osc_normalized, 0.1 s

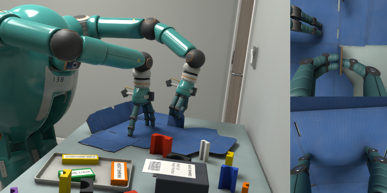R 487 3 16, 7 2 -100, 2 100 2, 126, tips 0 -78 144, 12 72 147, -12 74 146. L 567 140 39, -16 -13 -98, 3 99 -13, 0, tips 0 10 129, 12 -6 130, -12 -6 131. Base. Camera 1015 -1119 393, -41 89 -21, 89 44 9

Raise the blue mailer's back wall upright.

[-0.003, -0.003, 0.000, -0.003, 0.000, -0.003, -0.88, 0.000, 0.000, 0.000, 0.000, 0.000, 0.000, 0.000, 0.000, 0.000, -0.029, 0.000, 0.017, 0.000, -0.051, 0.002, 1.00, 0.000, 0.000, 0.000, 0.000, 0.000, 0.000, 0.000, 0.000, 0.000, 0.000, 0.000, 0.000]
